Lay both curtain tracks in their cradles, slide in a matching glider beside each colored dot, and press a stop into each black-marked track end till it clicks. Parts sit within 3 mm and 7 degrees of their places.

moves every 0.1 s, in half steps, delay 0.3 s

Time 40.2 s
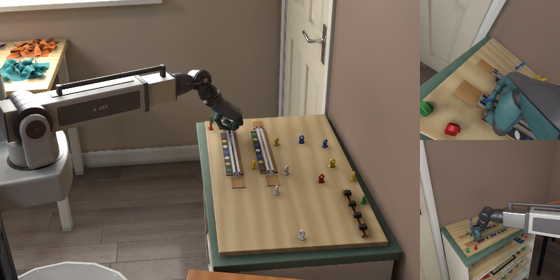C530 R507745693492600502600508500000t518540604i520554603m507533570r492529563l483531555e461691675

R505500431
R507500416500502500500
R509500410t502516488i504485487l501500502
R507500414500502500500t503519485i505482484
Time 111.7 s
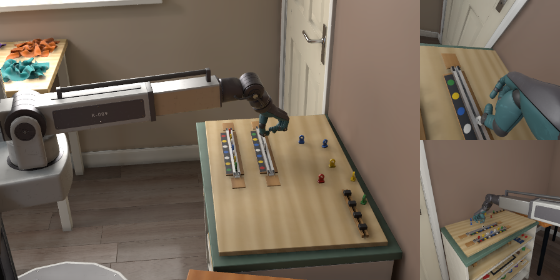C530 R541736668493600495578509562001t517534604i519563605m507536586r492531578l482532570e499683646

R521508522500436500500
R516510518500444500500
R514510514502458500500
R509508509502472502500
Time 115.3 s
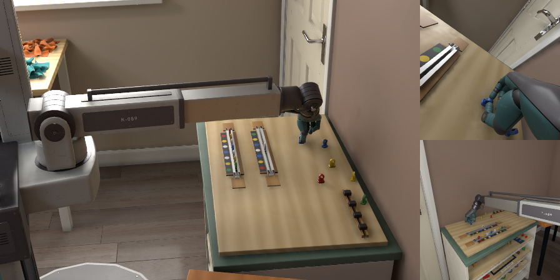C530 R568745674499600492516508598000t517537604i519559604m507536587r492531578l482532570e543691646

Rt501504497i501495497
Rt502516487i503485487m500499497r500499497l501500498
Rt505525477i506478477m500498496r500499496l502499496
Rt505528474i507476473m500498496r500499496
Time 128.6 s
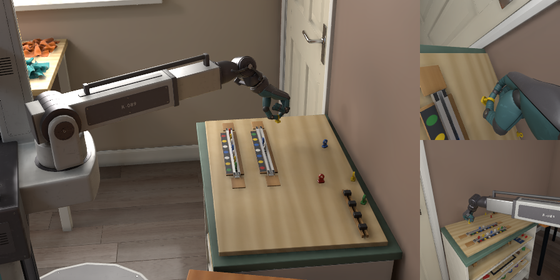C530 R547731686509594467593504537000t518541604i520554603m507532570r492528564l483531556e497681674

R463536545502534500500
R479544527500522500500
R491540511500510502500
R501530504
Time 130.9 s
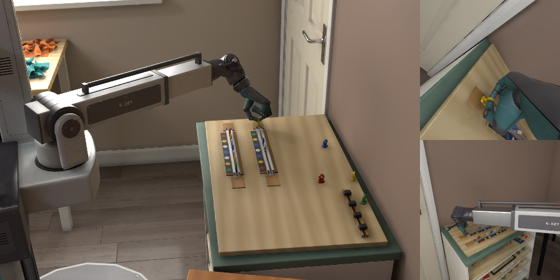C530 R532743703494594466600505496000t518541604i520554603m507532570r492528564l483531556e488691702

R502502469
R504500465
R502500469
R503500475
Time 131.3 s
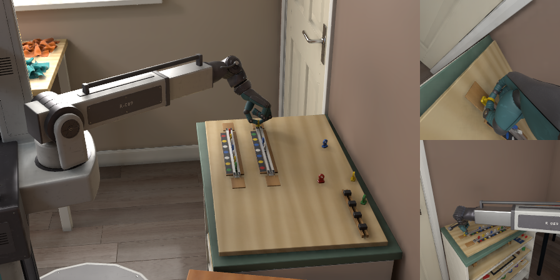C530 R532744699492594466600508498000t518541604i520554603m507532570r492528564l483531556e489692699

R502500486
hold
hold
R503500492
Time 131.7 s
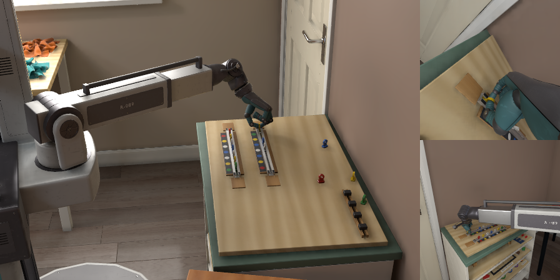C530 R533744693492594466600508498000t518541604i520554603m507532570r492528564l483531556e489692693

R504500481
R504500467500502500500
R502500455
R504500449500502500500
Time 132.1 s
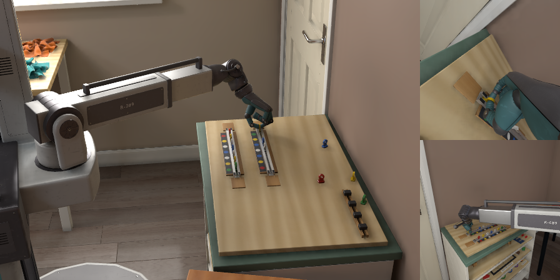C530 R533744692492594466600508498000t518541604i520554603m507532570r492528564l483531556e489692692

R504500451
R503500461500502500500
R503500477
R503500490
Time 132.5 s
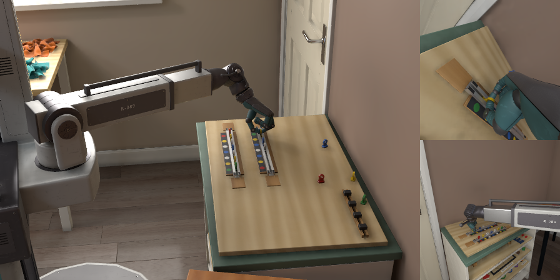C530 R533744682491594466600508497000t518541604i520554603m507532570r492528564l483531556e489692685

hold
hold
Rt504523480i505479479r500500499
Rt502509494i502491494
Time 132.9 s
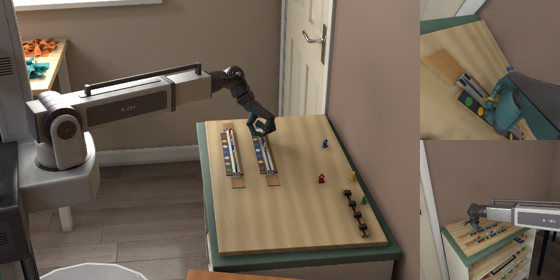C530 R533744678491594466600508496000t518541604i520554603m507532570r492528564l483531556e489692680

Rt500499500i500501500r499500500l499500500
Rr499500500l499500500
Rt500499500i500501500r500500499l501500500
Rt500499500i500501500r501500500l501500500
Rt500497500i500503501
Rt500492501i499508501m500500504r500500503l500500502
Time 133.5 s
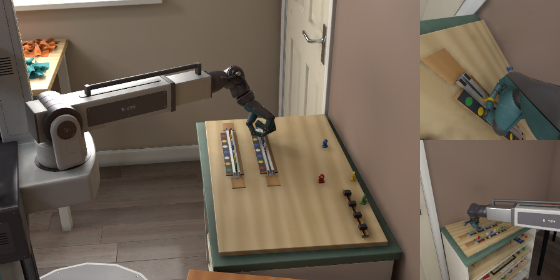C530 R533744678491594466600508496000t518540604i520555603m507532570r492528564l482531556e489692680

Rm500502509r499501506l500500509
Rt500496500i499504501m500503510l500499509
Rt500500499m500503509r499502509l500501509
R502490498i500499500m500501503l500501504
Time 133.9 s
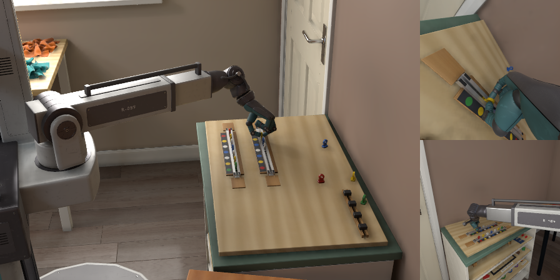C530 R533744678491594466600508496000t518536604i519559604m507532571r493528565l483531556e489692680

R502478498m500501503r499502504l500501503
R504472498500502500500m500501503r500501502l500501502
R512472497502506500500r500501502l500501502
R529476490506518499500m500501503r500500501l500501502
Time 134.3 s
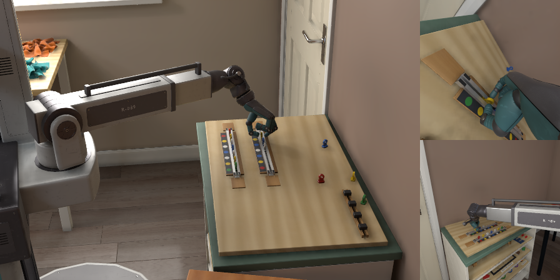C530 R533743678491594466600508496001t518533604i518563605m507535582r492530575l482531566e489691680

R546482484508528499500l500501503
R564488480512538498500m499501502
R576492476516546496500
R582496476515550494500m500500501l500500501
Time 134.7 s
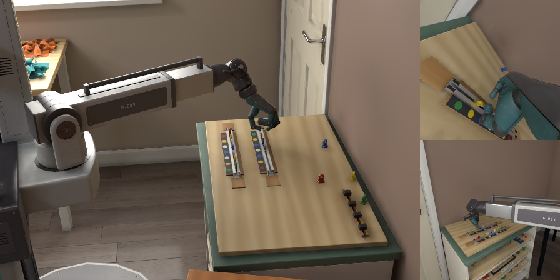C530 R536737677489594468599508490001t518533604i519563605m507536585r491531578l482532568e492686680

R581498474513550492500
R580498476513550490500
R580500476513550490500
R580502476513550488500
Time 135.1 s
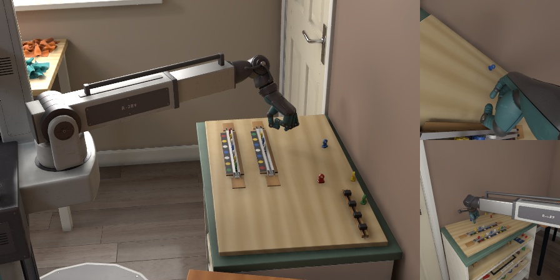C530 R552736673484597483590508458001t517533604i519563605m506537586r491531578l482532570e511683679

R576506476510548487500
R566510478509542489500
R554510483507536491500
R537508489503524494500
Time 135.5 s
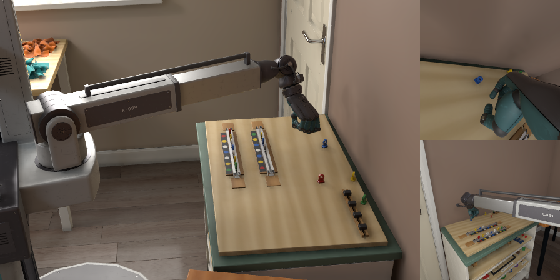C530 R569736668487599499568508427001t517533604i519562605m507536587r491531578l482532570e531683677

R521506493501514496500
R509504495
R502500498500502498500
R500500500
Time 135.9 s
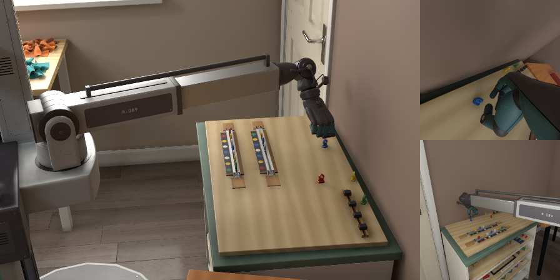C530 R582738665495600506547508412001t517533604i519562605m507536587r491531578l482532570e544685676

hold
hold
hold
hold
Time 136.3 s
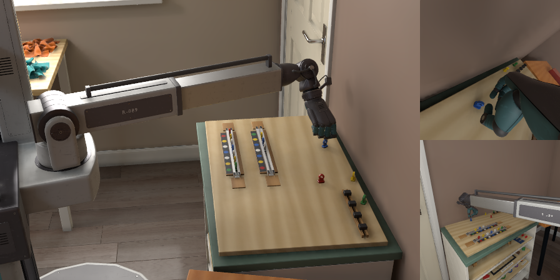C530 R583738665497600507544507410001t517533604i519562605m507536587r491531578l482532570e545685676

R502504500500496500500
R504512503500492500500
R505522505500488500500
R505528505500488500500t500502500i500498499
R504526501500492500500t500505500i500495499
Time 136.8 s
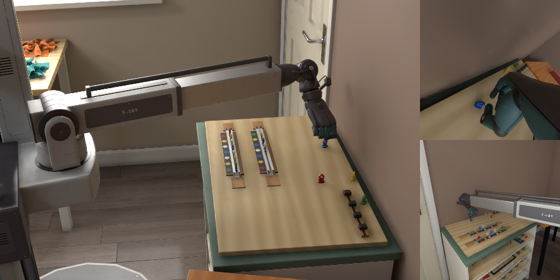C530 R583739665497600506546507411001t517533604i519562605m507536587r491531578l482532570e545686676

R502520500
R500510498i501496499
Ri501495499
Rt500501500
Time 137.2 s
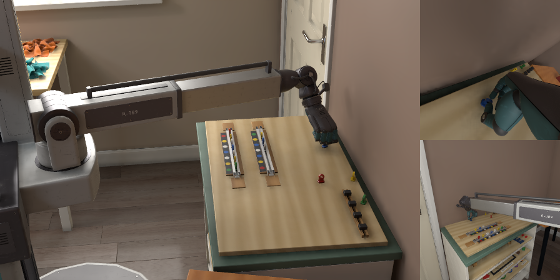C530 R584745666496600506552507415000t517536604i519559604m507536587r491531578l482532570e545690676

R502500500t500502500i500496499
Rt501503497i501496497m500500499
Rt502512492i503489492m500498496r500499496l501499497
R500500498t502514490i503488490m500498496l502499496
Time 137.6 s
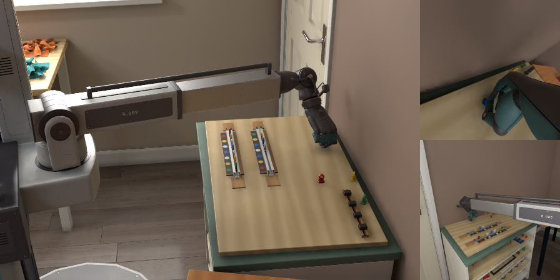C530 R584746666496600506552507415000t517538604i520555603m507536587r491531578l482532570e545692676

Rt502514491i503487490m500498496r500499496
Rt502515490m500498496r500499496l502499496
Rm500498496r500499496l501499496
R500494500m500499496r500499496l501499496
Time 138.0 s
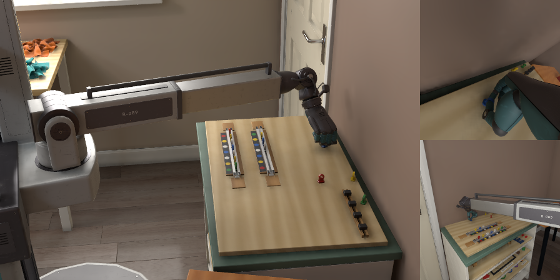C530 R584746666496600506552507415000t518540603i520553602m507535583r491531576l483531567e545692676

R500482500m500499496r500499496l501500496
R498468496m500499496r500499496
R493456489500496500500m500499496r500499496l500500498
R481452476500486500500m500499496r500499496l500500498
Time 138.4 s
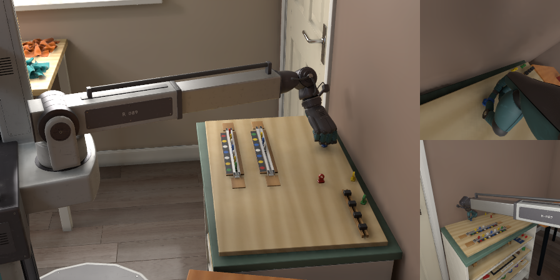C530 R584745666496600506552507415000t518540603i520553602m507533578r492529572l484530562e545691676

R462458458500476502500
R447470444500468500500m500500497r500500496l500501499
R437482433500462500500t502518487i504484487
R433492430500458500500t503520484i505482484m500501498
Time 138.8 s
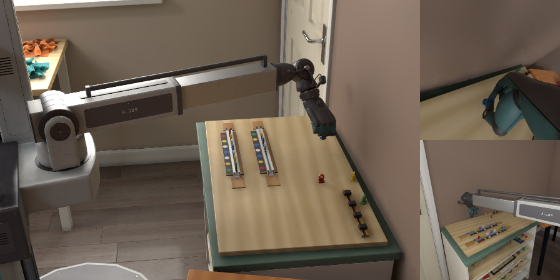C530 R581736662496600506558507419000t518540603i520553602m507532573r492528568l484530558e541684673

R432498428500458500500t503523481i505480481m500501498r500501497
R432500428500458500500t504525478i506478478
R432500428500458500500t505528475i507476475
R433502430500458500500t505528473i507476473
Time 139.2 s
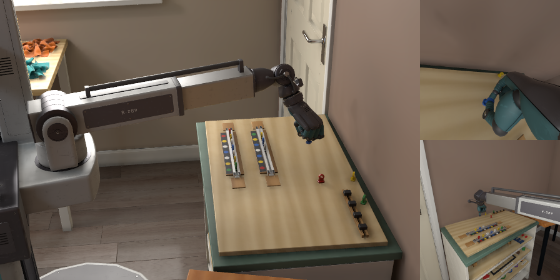C530 R566732648494600504580507440000t518540603i520553603m507532571r492528565l483531557e523680655

R433504430498458502500
R437510431498460502500
R439518435500462500500
R451528446500468500500
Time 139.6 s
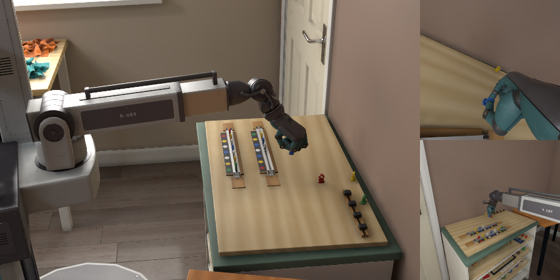C530 R551732632493600503595507469000t518540604i520554603m507533570r492529564l483531557e504680635

R467536464500478500500
R484538482500490500500
R495534493498496502500
R502522498t505527475i507476475l501500500
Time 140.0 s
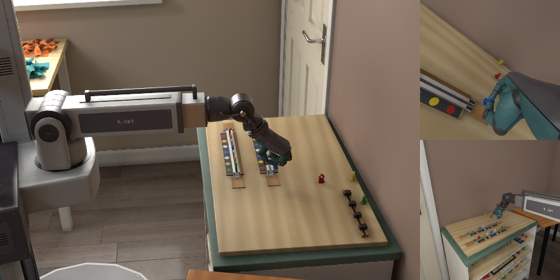C530 R539737619493600501600507495000t518540604i520554603m507533570r492529564l483531557e490683618

R502510500t504524479i506478479m500499499r500500497l500500499
Rt503521483i505481483m500499498r500499497l500500498
Rt502517487i504484487r500499497
Rt501514489i503486489r500500499
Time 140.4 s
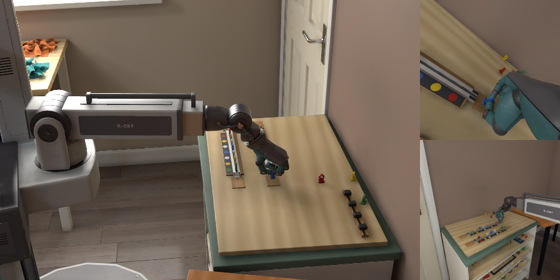C530 R537743618492600500600508498000t518540604i520554603m507533570r492529564l483531556e488689615

Rm500500501l501500501
hold
R500502502
hold
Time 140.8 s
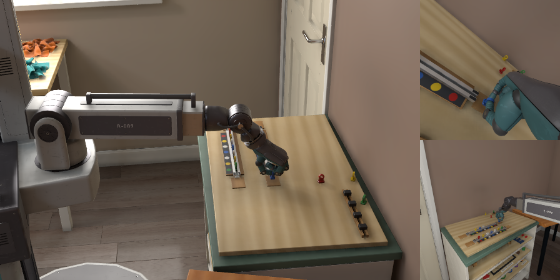C530 R537743618492600500600508498000t518540604i520554603m507532568r492528562l483531554e488689615

R502500502m500501501r499501500l501500502
hold
hold
hold
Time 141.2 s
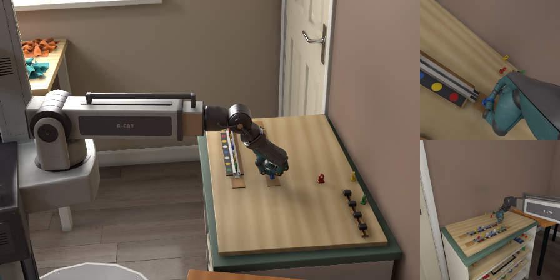C530 R537743618492600500600508498000t518540604i520554603m507532569r492528562l483531555e488689615

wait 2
R500506502504500499500
R501508506508502499500
R502508512510502499500
R501508520508500499500
R500506528
